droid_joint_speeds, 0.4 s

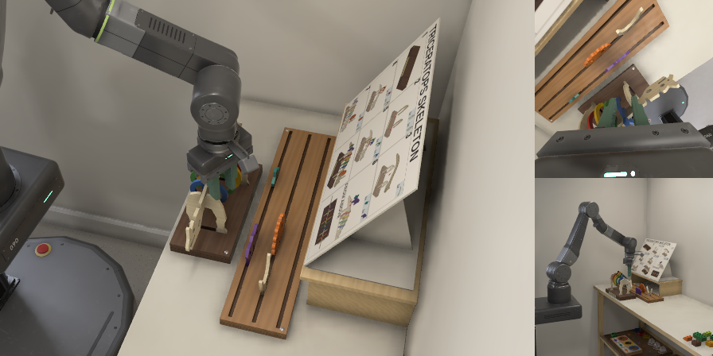R joints -17 38 82 1 61 46, 567 85 164, -1 1 -100, -49 -87 0, 26. Torso joints 419. Camera 880 -601 1072, -20 62 -76, 95 32 0

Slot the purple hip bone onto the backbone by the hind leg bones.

[0.12, 0.26, -0.19, -0.03, -0.08, 1.21, 0.76, 0.000]
